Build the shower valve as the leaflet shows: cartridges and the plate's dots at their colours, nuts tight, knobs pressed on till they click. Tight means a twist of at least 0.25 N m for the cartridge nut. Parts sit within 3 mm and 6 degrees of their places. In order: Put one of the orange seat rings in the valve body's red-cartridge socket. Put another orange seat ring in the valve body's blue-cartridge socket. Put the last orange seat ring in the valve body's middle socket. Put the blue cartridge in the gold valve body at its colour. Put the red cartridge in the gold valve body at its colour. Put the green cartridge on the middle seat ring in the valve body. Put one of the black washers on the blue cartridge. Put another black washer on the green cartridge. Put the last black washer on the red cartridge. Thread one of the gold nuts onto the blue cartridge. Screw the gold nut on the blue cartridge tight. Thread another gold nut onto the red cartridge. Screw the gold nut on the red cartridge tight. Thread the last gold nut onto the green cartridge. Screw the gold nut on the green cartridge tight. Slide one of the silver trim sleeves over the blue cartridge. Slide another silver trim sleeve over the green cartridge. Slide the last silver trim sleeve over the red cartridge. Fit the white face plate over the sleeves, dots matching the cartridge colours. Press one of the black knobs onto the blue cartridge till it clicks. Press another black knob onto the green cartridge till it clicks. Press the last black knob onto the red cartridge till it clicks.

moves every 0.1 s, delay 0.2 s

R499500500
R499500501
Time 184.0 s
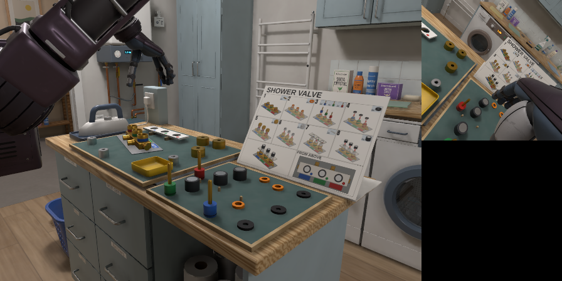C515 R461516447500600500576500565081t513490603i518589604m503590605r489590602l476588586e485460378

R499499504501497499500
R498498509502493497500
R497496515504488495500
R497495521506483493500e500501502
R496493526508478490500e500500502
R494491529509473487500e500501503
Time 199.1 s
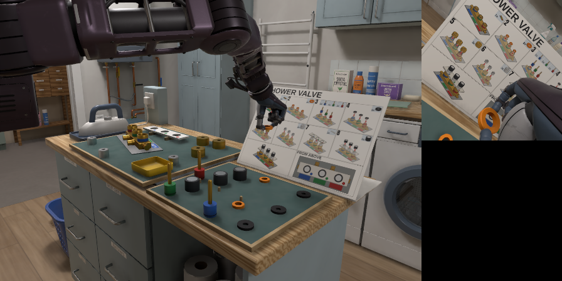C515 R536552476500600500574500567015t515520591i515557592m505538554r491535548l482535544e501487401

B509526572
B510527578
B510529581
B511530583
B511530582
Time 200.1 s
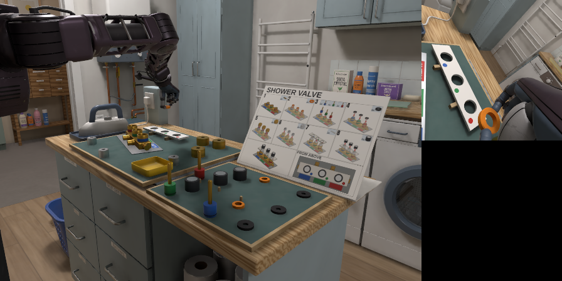C515 R446552562500600500527500596015t515520591i515557592m505538554r491535548l482535544e455487481

B508521557
B507517548
B505514539
B504510529
B503506518
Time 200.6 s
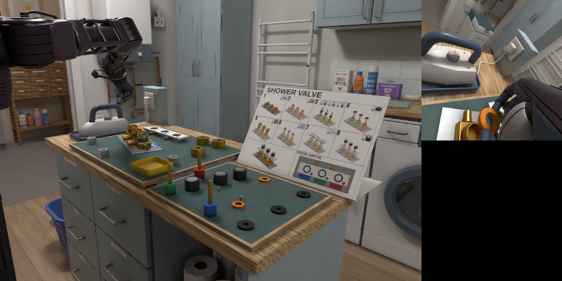C515 R400552580501600500507500600015t515520591i515557592m505538554r491535548l482535544e429487501

B501502508
hold
hold
hold
hold
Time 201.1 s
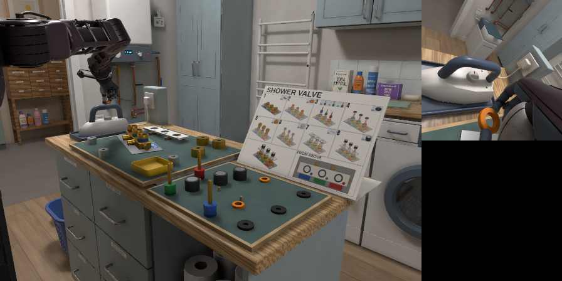C515 R391552583500600500502500600015t515520591i515557592m505538554r491535548l482535544e424487504

hold
hold
hold
R504496499500501500500
R509495500500503500500
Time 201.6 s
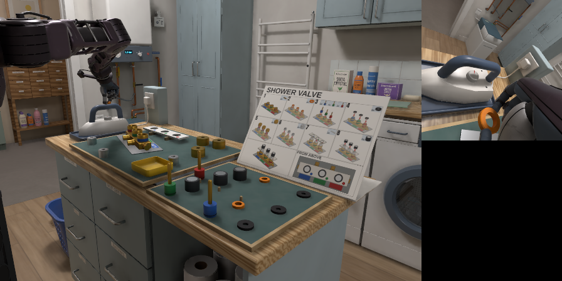C515 R391552583500600500502500600015t515520591i515557592m505538554r491535548l482535544e424487504

R519503500500505500500
R528516501500508500500
R536526501500510500500
R539530502500511500500
R537531501501510500500
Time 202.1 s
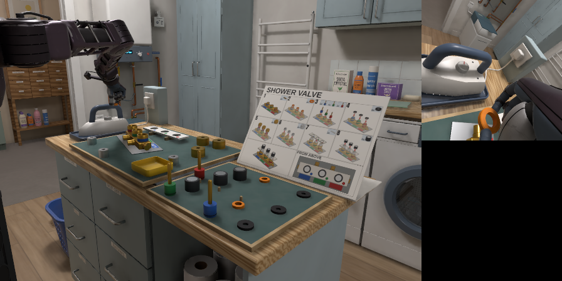C515 R402556583500600500512500599015t515520591i515557592m505538554r491535548l482535544e428490503

R531530501501509500500
R519525500
R508520500
R501511499
R499504499
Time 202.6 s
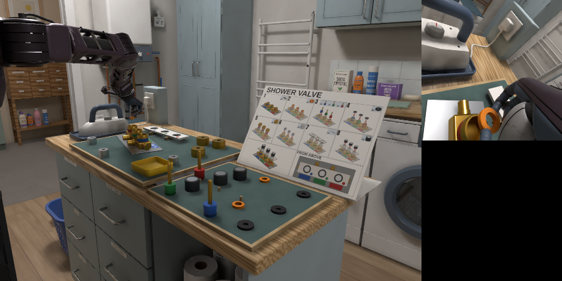C515 R415570584500600500524500597015t515520591i515557592m505538554r491535548l482535544e429499502

hold
hold
R500503498500501500500
R501508498
R501510498
R500509499t500501499i500496498
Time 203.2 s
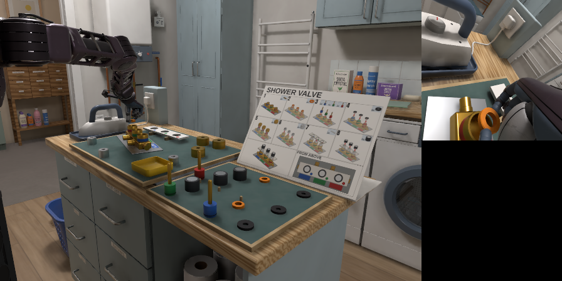C515 R415573584500600500524500597015t515520591i515557592m505538554r491535548l482535544e428501502

R499505499t500501500i500499500
Rt500499500i500501500
Rt499497500i500503500
Rt499494501i500505500
Rt499493500i499508500m500499504r500499502l500500501
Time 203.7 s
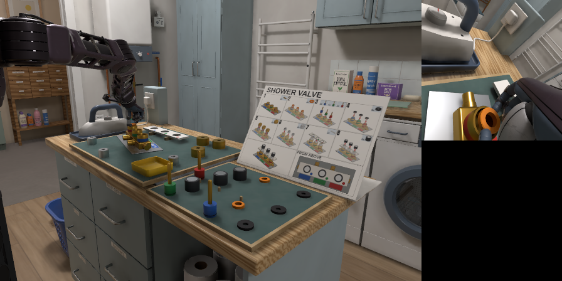C515 R416576584500600500525500597016t515519591i514558592m505538554r491535548l482535544e428502502

Rt499496500i499508500m500499506r500499505l501498503
Rt499497499i499504499m500499506l500499503
Rt500501499i500500499m500500504
Ri500498500r500499502l500500501
Rr500500502l500500501
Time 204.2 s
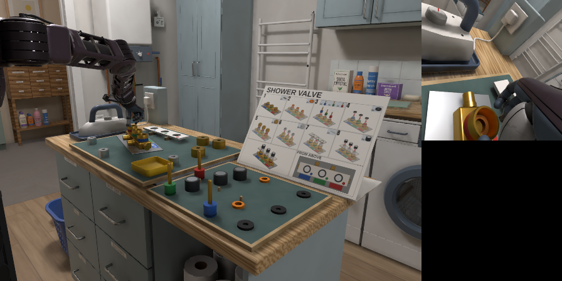C515 R416576584500600500525500597026t513512591i513566591m505536560r491534552l482534547e428503502

Rm500500501l500500501
Rr500500502l500500501
Rl501500501
R500493498l501500501
R500483497
R503475492l500500501
R508472484
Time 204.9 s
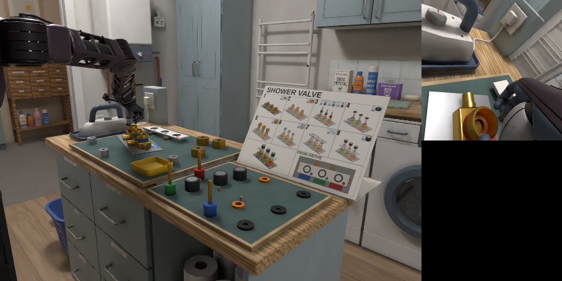C515 R416573584500600500525500597024t514514590i514565592m505537562r491533555l482534549e429501502

R513478478499503499500t500499500i500502500
R515487476499509500500
R517495471499514500500e525495484
R522498463500515500500
R528499455500515500500t499499500
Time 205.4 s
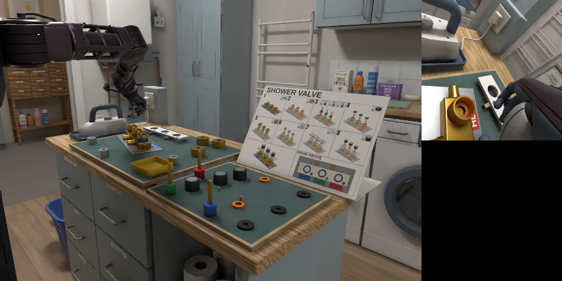C515 R422565574500600500535500594026t514513590i513566592m505537562r491533556l482534549e441492496

R531500450500516500500
R532500448499517500500
R532500448499516500500
R531500449499516500500
R532501449499516500500
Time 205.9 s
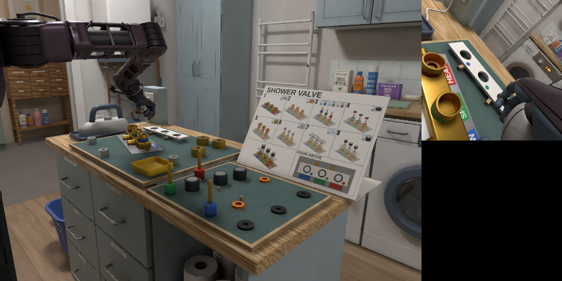C515 R437565550500600500558500581027t513512590i514566592m505537562r491533556l482534549e458491479

R532501449499517500500
R532501449499517499500
R532501448499517499500
R532501449499516500500
R532501449499516500500
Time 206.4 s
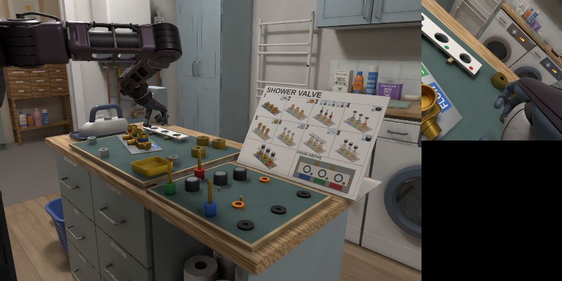C515 R453565525500600501579499561027t513512590i514566592m505537562r491533556l482534549e470494458

R532501449499516500500
R532500449499516500500
R531500450499516500500e504502451
R531501449500517500500e501495453
R531501450500517499500e499488458
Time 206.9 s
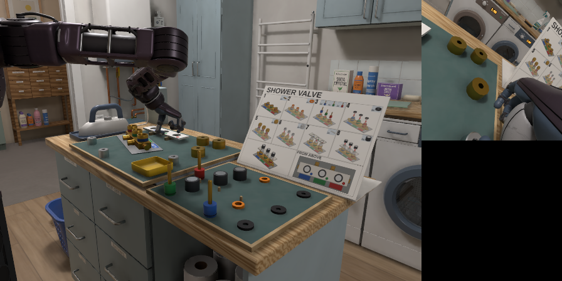C515 R470565500499600500593501537027t513512590i513566592m505537562r491533556l482534549e475498432

R532500450499517499500
R532500450499516500500
R532500450500516500500e492471470
R532500450500516499500e492464478
R531499451499516499500
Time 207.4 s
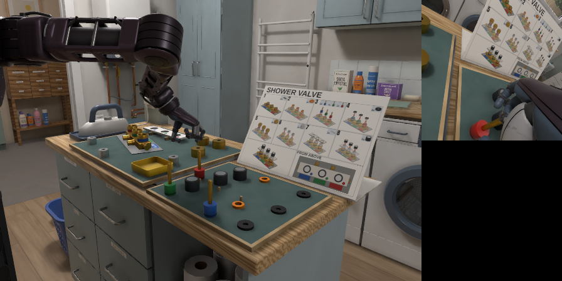C515 R488566472500600500600500507027t513512590i513566592m505537562r491533556l482534549e472490412

R531499451500516500500
R531500450500517500500
R532500450499517500500e490493478
R530500453499516500500e491496481
R526501459500515500500e493498486
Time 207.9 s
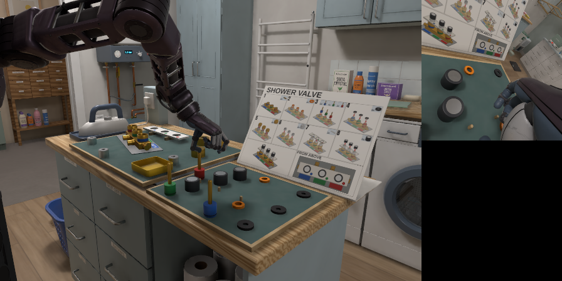C515 R502565449500600500598500481027t513512590i514566592m505537562r491533556l482534549e467480401

R521502465500514499500e496499493
R516504473499513499500e499502497
R513512479499509500500e502507501
R512525481e505514505
R510532485500501500500
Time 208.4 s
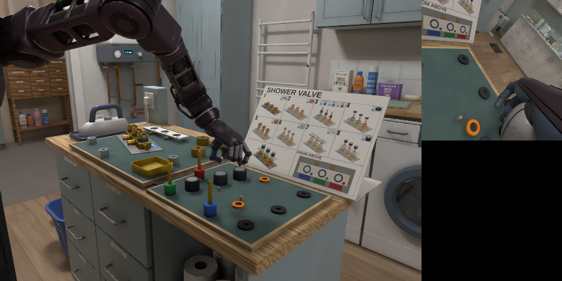C515 R513568433500600500592500460027t513512590i513566592m505537562r491533556l482534549e465481396

R505529492
R501519498
R499508501
hold
hold
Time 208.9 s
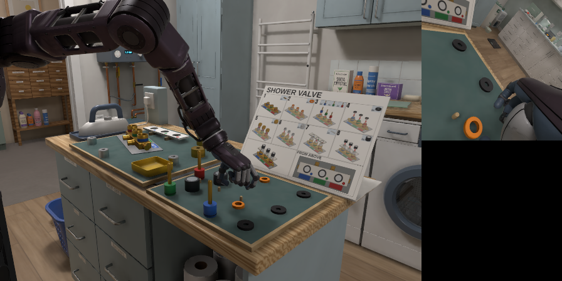C515 R516580428500600500591500459027t513512590i513566592m505537562r491533556l482534549e468486399

hold
hold
R499500501
R499500502
R499500503
R499500502
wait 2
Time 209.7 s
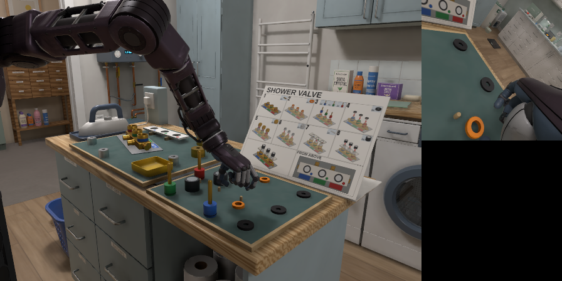C515 R516580429500600500591500459027t513512590i513566592m505537562r491533556l482534549e468486400

hold
R499507499
R500515497
R500521498
R500523499e505515510
R499519500e504515508
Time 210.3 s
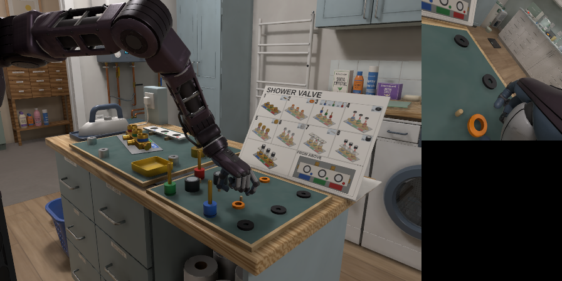C515 R516585428500600500591500459027t513512590i513566592m505537562r491533556l482534549e469489402

R499513500
R498508500
R498505501
R499502501
hold
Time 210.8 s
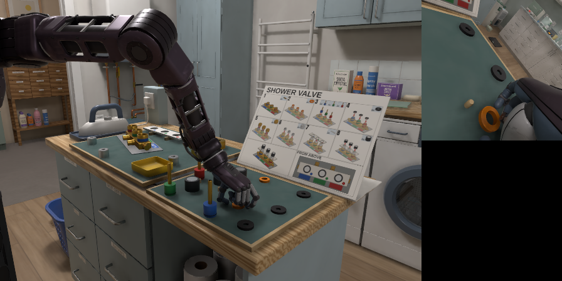C515 R516592427500600500591500459027t513512590i513567591m505537562r491533556l482534549e470494405

hold
R499501501t501504500i500494500l501499501
Rt502511500i501488500
hold
Rt501509500i500496500
Rt500500501
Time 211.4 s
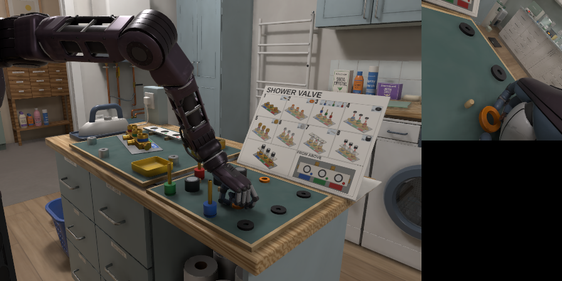C515 R516592427500600500591500459016t514519590i514559591m505537562r491533556l482533550e470494405

Rt499496499i500498499m500500499r500501498l500500499
Rt499496499i501495499m500500497r500500497l500500498
Rt499499499i501493499
Rt500502500i500495500m500500497r500500498l501500498
Rt500504500i500497500m500500497r500500498l501500498
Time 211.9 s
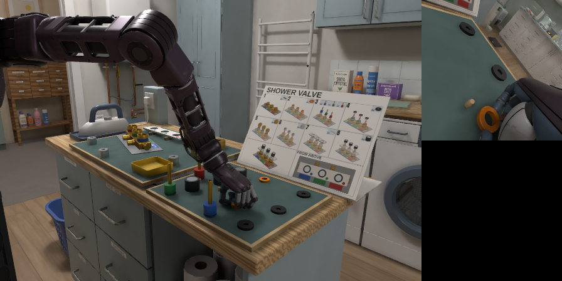C515 R516592427500600500591500459016t513518590i515556590m505537559r491533553l482533548e470494405

Rt501504500r500500498
Rt501504499i501496499m500500497r500500498l500500498
Rt501503499i501495499r500500498l500500498
R499499500
R499498501m500501498r500501498l500501499
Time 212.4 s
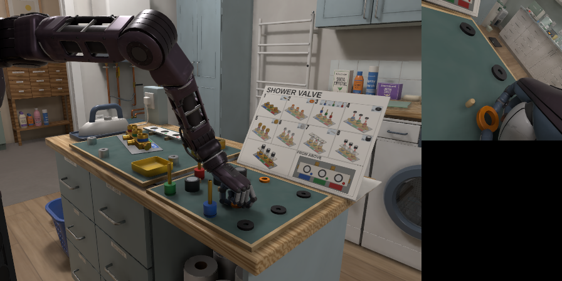C515 R516592428500600500591500459014t514520590i515556591m505537556r492533551l482533546e470494405

R499497501t500501499i500495499m500501499
R499494501t499500499i500496499r500501500
R499491500m500500502r500501501
R499487500t500501499l500500501
R499482500m500499502
